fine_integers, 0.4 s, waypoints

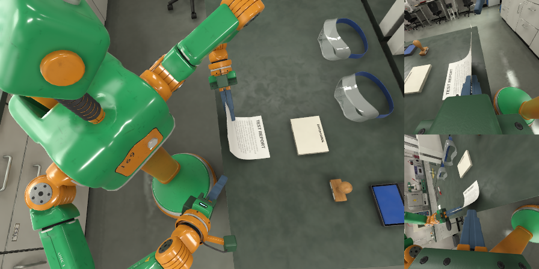R 313 80 991, -17 77 -61, 12 -60 -79, 0. L 195 262 913, 63 -51 -58, -69 -72 -12, 2. Camera 407 18 1610, -33 19 -93, 75 64 -13
31296,8029,99138,-22187,-2335,1271,0,19510,26166,91295,23760,-10439,12939,162

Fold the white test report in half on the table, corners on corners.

32581,16397,94421,-21644,-1990,1055,24,19241,26085,91248,23667,-10127,12650,0
